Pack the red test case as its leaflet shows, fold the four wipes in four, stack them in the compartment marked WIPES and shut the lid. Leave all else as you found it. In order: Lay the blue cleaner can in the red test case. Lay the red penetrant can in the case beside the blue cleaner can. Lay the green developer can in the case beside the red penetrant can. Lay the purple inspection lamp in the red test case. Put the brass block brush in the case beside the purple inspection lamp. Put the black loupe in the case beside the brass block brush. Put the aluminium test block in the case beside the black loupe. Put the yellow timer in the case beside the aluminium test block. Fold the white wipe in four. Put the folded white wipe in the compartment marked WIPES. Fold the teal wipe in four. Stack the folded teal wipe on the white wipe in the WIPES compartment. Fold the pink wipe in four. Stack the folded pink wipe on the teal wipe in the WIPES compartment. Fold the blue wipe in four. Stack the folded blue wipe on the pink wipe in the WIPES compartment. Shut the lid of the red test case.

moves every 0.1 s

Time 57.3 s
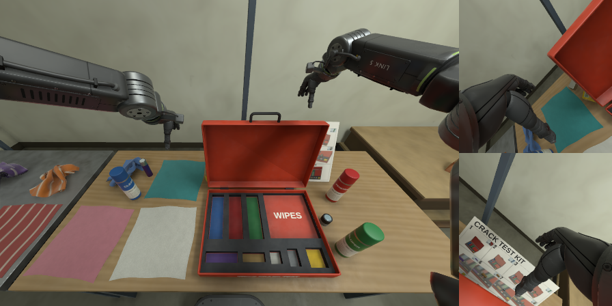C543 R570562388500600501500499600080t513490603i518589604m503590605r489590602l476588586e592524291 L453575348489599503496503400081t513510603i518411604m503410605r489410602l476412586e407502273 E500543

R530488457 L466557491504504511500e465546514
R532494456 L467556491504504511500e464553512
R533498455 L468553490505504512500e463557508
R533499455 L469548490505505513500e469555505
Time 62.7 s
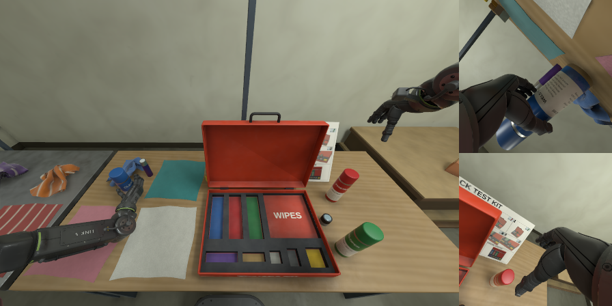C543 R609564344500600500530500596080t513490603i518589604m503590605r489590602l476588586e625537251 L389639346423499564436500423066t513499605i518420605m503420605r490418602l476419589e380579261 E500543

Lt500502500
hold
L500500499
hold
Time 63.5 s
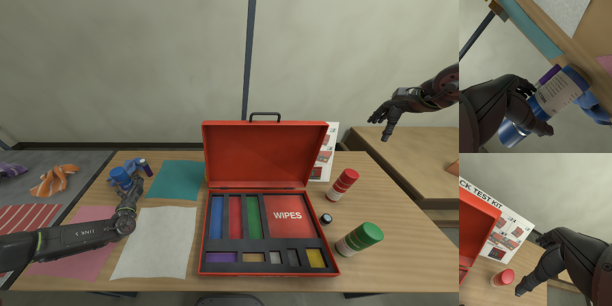C543 R609564344500600500530500596080t513490603i518589604m503590605r489590602l476588586e625537251 L389639346423499564436500423070t513502605i518420605m503420605r490419602l476420590e380579261 E500543

Lt500496500m500505500r500505500l500511502
Lt500496500i500505500m500505500r500505500
Lt500496500i500505500m500505500r500505500l500504500
Lt500496500i500505500m500505500r500505500l500505500
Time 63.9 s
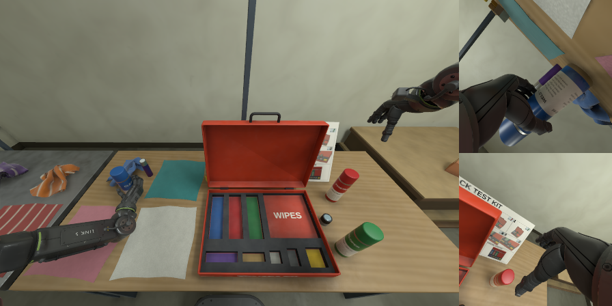C543 R609564344500600500530500596080t513490603i518589604m503590605r489590602l476588586e625537251 L389639346423499564436500423058t513497605i518426605m503426605r490426602l477432592e380579261 E500543

Lt500496500i500505500m500505500r500505500l500505500
Lt500496500i500505500m500505500r500505500l500505500
Lt500496500i500505500m500505500r500505500l500499500
Lt500501500i500505500m500505500r500505500
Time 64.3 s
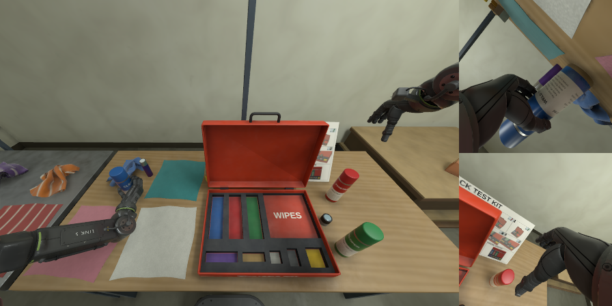C543 R609564344500600500530500596080t513490603i518589604m503590605r489590602l476588586e625537251 L389639346423499564436500423049t513494605i518432605m504432605r490432602l477437592e380579261 E500543

Lt500495500i500502500m500501500r500505500l500499500
Lt501479498i500509499m500504499
Lt502464492i500515497m500506498r500504499l500502500
Lt503461489i500518496m500509497r500505499
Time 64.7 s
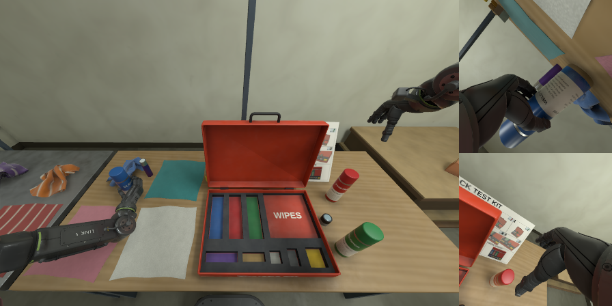C543 R609564344500600500530500596080t513490603i518589604m503590605r489590602l476588586e625537251 L389639346423499564436500423047t513492605i518433605m503433605r490434602l477436592e380579261 E500543

Lt503461488i499521495m500512497l500502500
Lt503462489i499522495m500513497l500502500
hold
Lr501506499l501502500
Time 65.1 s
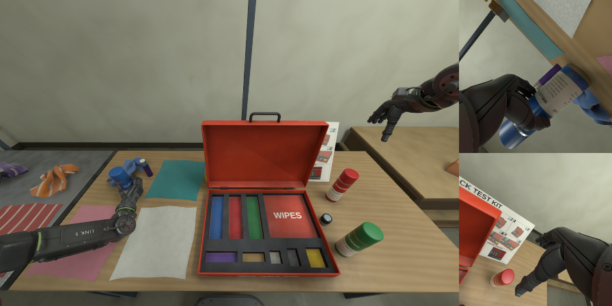C543 R609564344500600500530500596080t513490603i518589604m503590605r489590602l476588586e625537251 L389639346423499564436500423045t513491605i517433605m503433605r489434602l476438592e380579261 E500543

hold
hold
L501491498
L502481498
L504468497500501499500
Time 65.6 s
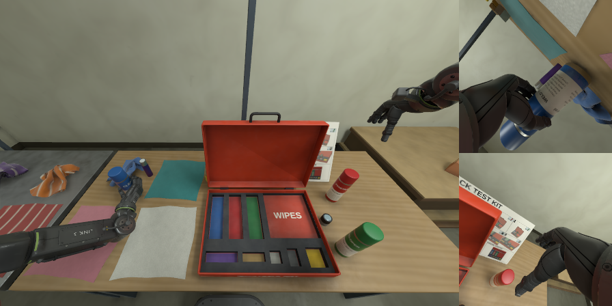C543 R609564344500600500530500596080t513490603i518589604m503590605r489590602l476588586e625537251 L390637346423500564436499423045t515491605i517433605m503434605r490434602l477439592e379578260 E500543

L507459496499501499500t499462488l500502500
L512458494496502498500
L517462493494503498500
L522472492490504496500
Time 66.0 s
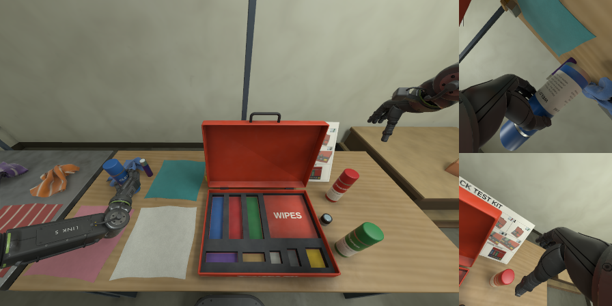C543 R609564344500600500530500596080t513490603i518589604m503590605r489590602l476588586e625537251 L393624345425504565434498425045t515491605i517433605m503434605r490435602l477439592e375571255 E500543

L527480492487506495500
L530487491484507493500t497462488l501500500
L532490491483507493500
L532492490482507492500
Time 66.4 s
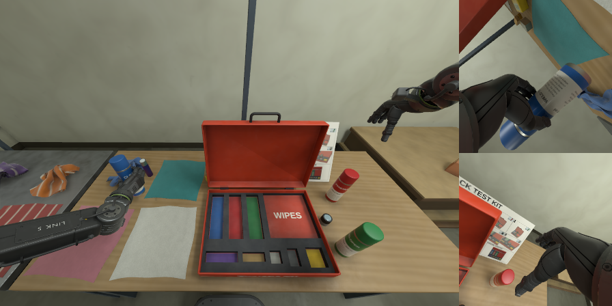C543 R609564344500600500530500596080t513490603i518589604m503590605r489590602l476588586e625537251 L401620343429517568430491429045t514491605i517433605m503434605r490434602l477439592e373566251 E500543

L532492490482508493500
L533492490482508492500
L533492490482508492500
L533492491482508492500
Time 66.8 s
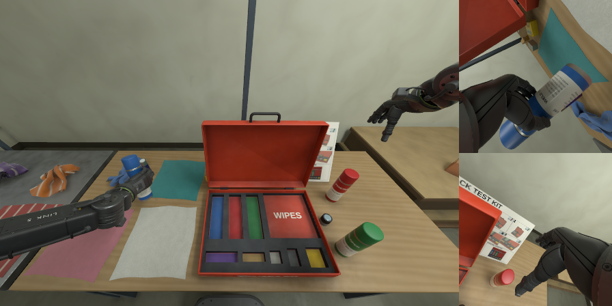C543 R609564344500600500530500596080t513490603i518589604m503590605r489590602l476588586e625537251 L412618340437537568423483438045t513491605i517433605m503433605r490434602l477438592e372563251 E500543

L533492491482508492500e501491509
L534493490482507493500e503492514
L535494490482507493500e504493517
L536496489482507493500e505494519
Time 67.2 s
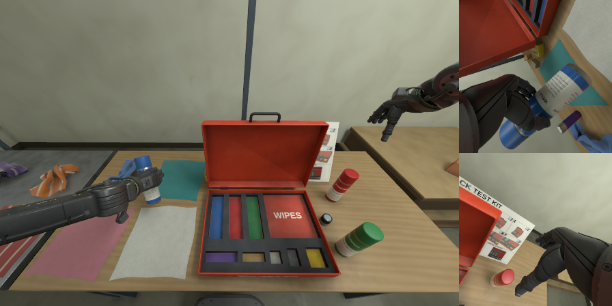C543 R609564344500600500530500596080t513490603i518589604m503590605r489590602l476588586e625537251 L425617336447558562416478450045t513491605i517433605m503433605r490434602l477438592e373561254 E500543

L537498489483508492500
L539499488483508492500
L540501487482507492500
L541501487482507492500t498462488m501512497l499501500
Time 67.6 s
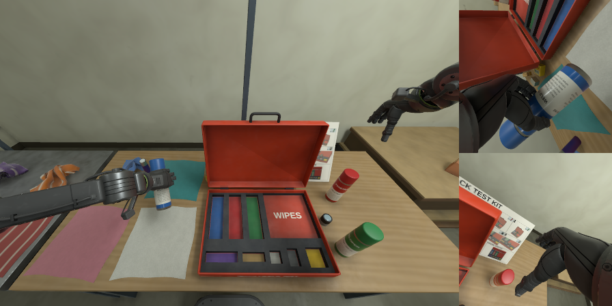C543 R609564344500600500530500596080t513490603i518589604m503590605r489590602l476588586e625537251 L436617333457572555411476461045t513491605i517433605m503433605r490434602l477438592e375560261 E500543

L541501487482507492500
L541501488482507492500
L541502488481507493500
L541502488481508493500e519496532
